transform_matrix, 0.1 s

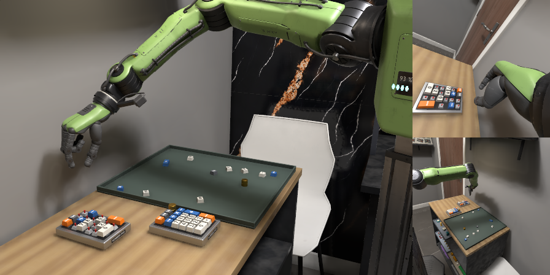R 505 -558 150, 17 1 -99, 98 4 17, 12, tips 15 27 124, 15 66 126, 6 44 75, -10 40 66. Base. Camera 830 326 500, -59 -75 -31, -79 62 1
matrix: -0.042 0.984 0.172 0.505 0.999 0.042 0.005 -0.558 -0.002 0.172 -0.985 0.150; gripper: 0.012; thumb: 0.015 0.027 0.124; index: 0.015 0.066 0.126; middle: 0.006 0.044 0.075; ring: -0.010 0.040 0.066
base: 0.000 0.000 0.000

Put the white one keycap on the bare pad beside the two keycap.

matrix: 0.095 0.969 0.228 0.496 0.992 -0.112 0.063 -0.565 0.087 0.220 -0.972 0.141; thumb: 0.016 0.027 0.124
